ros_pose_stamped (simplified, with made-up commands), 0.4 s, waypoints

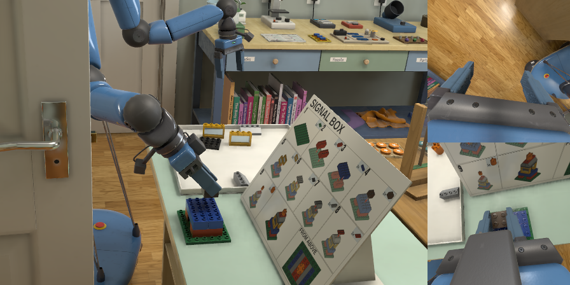R 477 -556 98, 65 16 -74, 24 -97 0, 30. L 522 341 81, 14 0 -99, -68 -73 -10, 94. Base. Camera 470 -1627 673, 0 91 -41, 100 3 7
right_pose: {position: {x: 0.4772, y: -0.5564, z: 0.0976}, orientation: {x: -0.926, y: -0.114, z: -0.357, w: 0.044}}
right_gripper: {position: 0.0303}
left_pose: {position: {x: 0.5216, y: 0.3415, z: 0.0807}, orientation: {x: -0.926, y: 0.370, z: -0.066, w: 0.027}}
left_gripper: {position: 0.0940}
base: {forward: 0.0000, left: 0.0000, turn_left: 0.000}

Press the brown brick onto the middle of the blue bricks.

right_pose: {position: {x: 0.4679, y: -0.5760, z: 0.0826}, orientation: {x: -0.927, y: -0.113, z: -0.355, w: 0.042}}
right_gripper: {position: 0.0003}
left_pose: {position: {x: 0.5215, y: 0.3415, z: 0.0808}, orientation: {x: -0.926, y: 0.370, z: -0.066, w: 0.028}}
